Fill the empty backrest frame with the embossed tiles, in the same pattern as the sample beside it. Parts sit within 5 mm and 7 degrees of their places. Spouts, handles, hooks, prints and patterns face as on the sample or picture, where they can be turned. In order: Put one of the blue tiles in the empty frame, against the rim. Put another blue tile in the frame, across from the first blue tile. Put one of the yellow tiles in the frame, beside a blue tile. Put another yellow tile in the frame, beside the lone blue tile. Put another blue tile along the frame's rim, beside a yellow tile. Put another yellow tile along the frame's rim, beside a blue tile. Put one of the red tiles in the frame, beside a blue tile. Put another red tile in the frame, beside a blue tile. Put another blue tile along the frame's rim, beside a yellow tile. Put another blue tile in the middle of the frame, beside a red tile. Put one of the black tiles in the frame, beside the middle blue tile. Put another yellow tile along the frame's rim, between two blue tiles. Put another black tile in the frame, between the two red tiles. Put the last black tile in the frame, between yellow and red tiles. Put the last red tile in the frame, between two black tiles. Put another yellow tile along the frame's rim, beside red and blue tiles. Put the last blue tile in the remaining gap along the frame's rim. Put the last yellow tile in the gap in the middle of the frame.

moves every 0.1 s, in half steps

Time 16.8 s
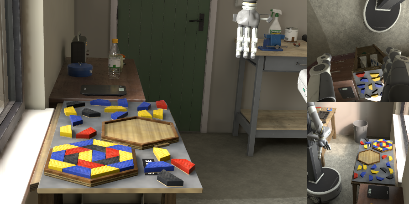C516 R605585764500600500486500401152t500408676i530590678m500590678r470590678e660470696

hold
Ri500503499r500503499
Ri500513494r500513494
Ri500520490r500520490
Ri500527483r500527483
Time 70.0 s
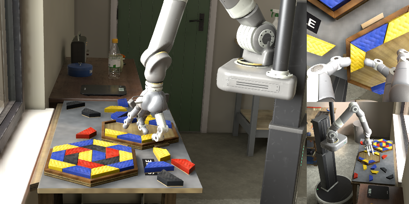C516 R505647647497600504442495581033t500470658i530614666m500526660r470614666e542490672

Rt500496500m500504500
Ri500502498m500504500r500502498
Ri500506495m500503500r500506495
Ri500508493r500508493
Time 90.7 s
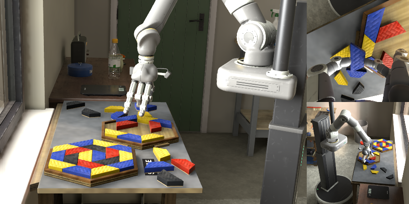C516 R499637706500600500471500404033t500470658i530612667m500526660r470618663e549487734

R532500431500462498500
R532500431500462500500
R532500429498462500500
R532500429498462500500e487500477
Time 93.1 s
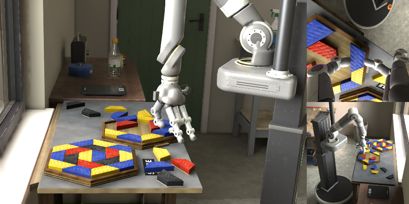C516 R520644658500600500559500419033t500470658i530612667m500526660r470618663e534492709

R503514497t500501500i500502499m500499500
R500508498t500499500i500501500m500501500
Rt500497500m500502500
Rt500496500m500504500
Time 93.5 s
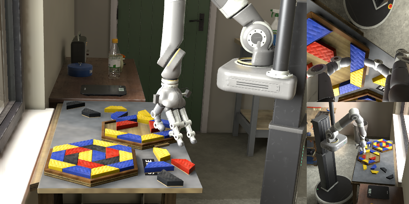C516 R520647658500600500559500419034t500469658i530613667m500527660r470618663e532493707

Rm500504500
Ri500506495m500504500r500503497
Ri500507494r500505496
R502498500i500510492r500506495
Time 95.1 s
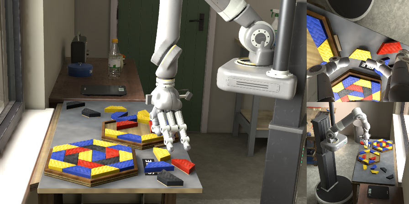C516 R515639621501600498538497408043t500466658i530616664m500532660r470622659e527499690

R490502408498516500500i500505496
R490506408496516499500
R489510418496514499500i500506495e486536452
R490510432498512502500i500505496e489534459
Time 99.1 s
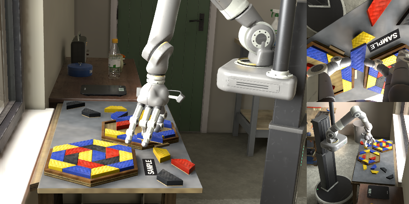C516 R506637628498600495453495412033t500470658i530617664m500526660r470612666e533493690

R491500559502538500500
R491500559500538500500
R491500559500538500500
R491500559500538500500
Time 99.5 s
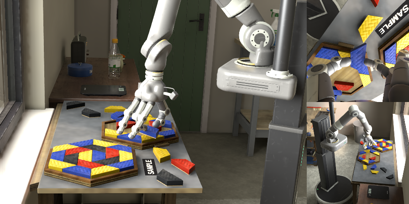C516 R504637641496600496429495429033t500470658i530617664m500526660r470612666e536489696

R491500561500538500500
R489498561502536500500
R491498559502536500500
R491500559500538500500
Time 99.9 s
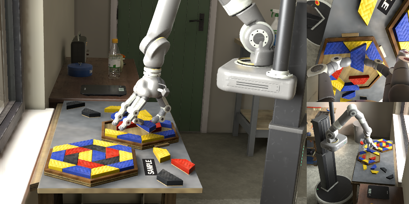C516 R502637654495600498412495452033t500470658i530617664m500526660r470612666e540486699

R491504559500538500500
R489506561500538500500
R492508554500534500500
R494510546502528500500
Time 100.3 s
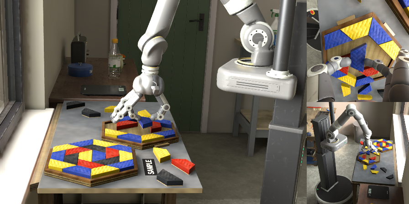C516 R500638667495600499402495479033t500470658i530617664m500526660r470612666e541485703

R495510532502520500500
R496508518500512500500
R500504510500506500500
hold
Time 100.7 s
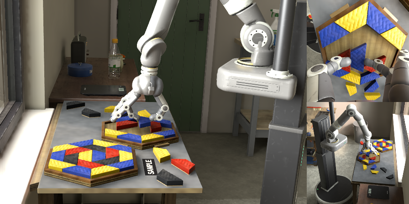C516 R499640672495600500401495490033t500470658i530617664m500526660r470612666e541485703

hold
hold
R498508500
R500516500
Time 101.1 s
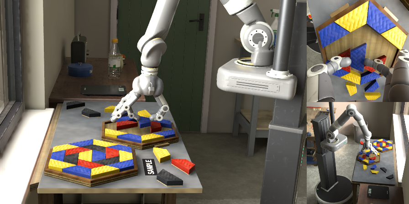C516 R499641672495600500401495490033t500470658i530617664m500526660r470612666e540486703

R500518500
R500516500
R502510502
R503506505m500498499
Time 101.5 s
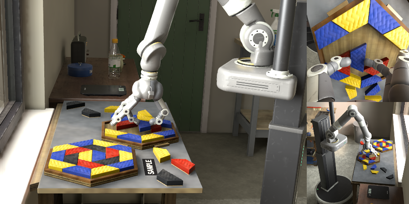C516 R499644672495600500401495490033t500470658i530617664m500526660r470612666e538487702

R503506505t500501500m500499500
R502506502t500499500i500501500m500501500
R500504500t500497500m500502500
Rt500495500i500501499m500505500r500502499
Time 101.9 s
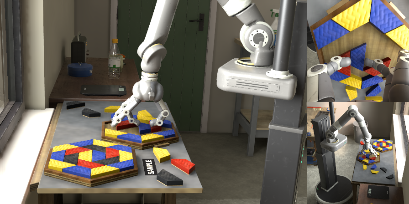C516 R500645673495600500401495490034t500470658i530617664m500527660r470612666e537488701

Rt500497500i500504496m500505500r500507495
Ri500506495r500509494
R500498500r500508494
R500492500i500504497r500505496
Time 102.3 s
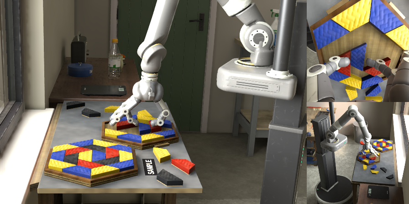C516 R499645673495600500401495490042t500466658i530623659m500532660r470622659e538488701

R497486503r500502498
R487478513500496500500i500501499r500504496
R470474524500490498500
R450476542498482498500
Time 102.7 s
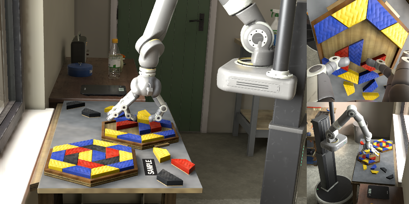C516 R496641676495600500401495486042t500466658i530623658m500532660r470622660e540487706

R432484557498476498500i500502498r500503497
R422492567500472498500e480532573
R417498570500470498500
R415500571500470498500
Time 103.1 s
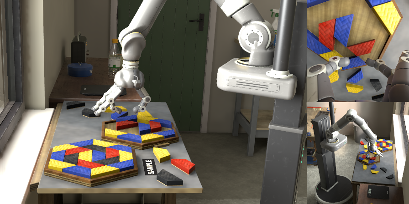C516 R482639688497600499405497469042t500466658i530623659m500532660r470621660e536493722

R415500571502470498500r500503497
R415500569502468500500
R415500569502468500500
R415502571502470498500r500503497
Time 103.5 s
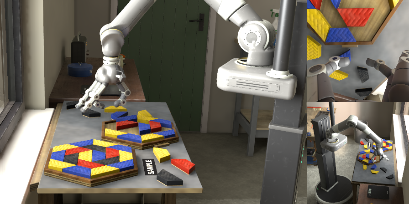C516 R461639705499600499417498445042t500466658i530623659m500532660r470620661e531503732

R415506569502470498500
R425512563502472500500r500503497
R437512552502476500500r500503497
R455510537502484500500r500503497
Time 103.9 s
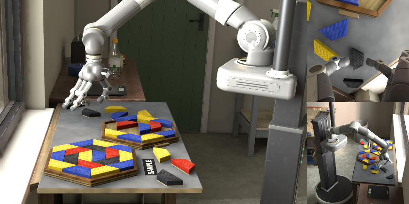C516 R445641720501600500430500429042t500466658i530623659m500532660r470618663e524516737

R471508520502490502500r500503497
R488504510
Rr500505496
R500498500500500500500r500506495
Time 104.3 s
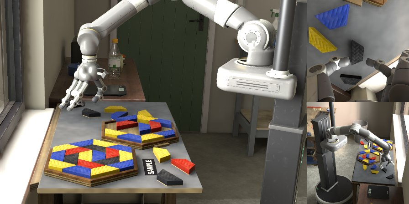C516 R441642723500600500433500426042t500466658i530623659m500532660r470616665e523519737

hold
Rr500505496
R502502500r500505496
R502516500r500505496e498512508
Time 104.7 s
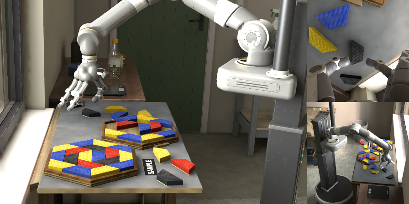C516 R441642722500600500433500425042t500466658i530623659m500532660r470621660e522519737

R500530500r500503497
R500536500
R500532498t500505500i500502498m500495500
R500520498t500506500
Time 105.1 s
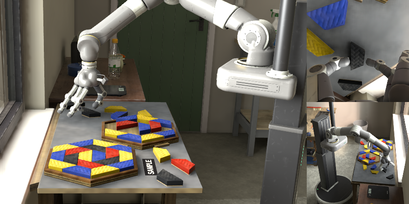C516 R441648722501600500433500425042t500466658i530623659m500532660r470624658e521524738

R500510500m500495500
R500504502t500504500m500495500
Rt500498500m500499499
Rt500499499i500501499m500497498r500497503
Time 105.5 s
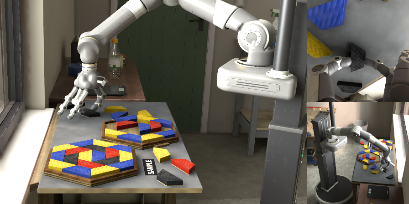C516 R441650722500600500433500425033t500470658i530622660m500527660r470624657e520524738

Ri500499501r500494505
R500498500t500502499i500498502r500493505
R500492500m500498500
R500482498i500498501r500495504
